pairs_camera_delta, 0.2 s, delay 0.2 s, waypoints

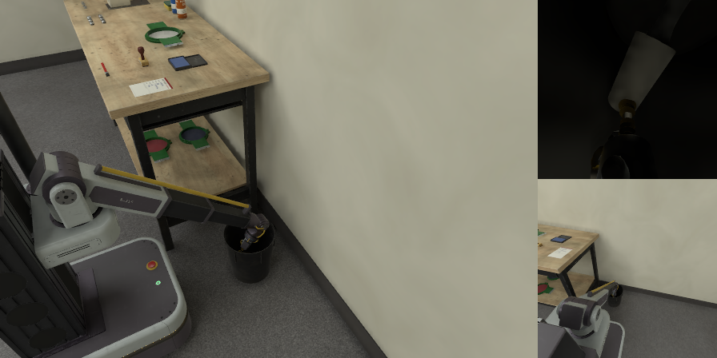R -141 359 1752, -53 80 28, 82 56 -6, 0. Camera 1579, 0 -75 -66

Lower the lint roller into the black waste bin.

position x=+0 y=+1 z=+1 rotation rx=-0.2 ry=-0.2 rz=+0.2 grip=+40
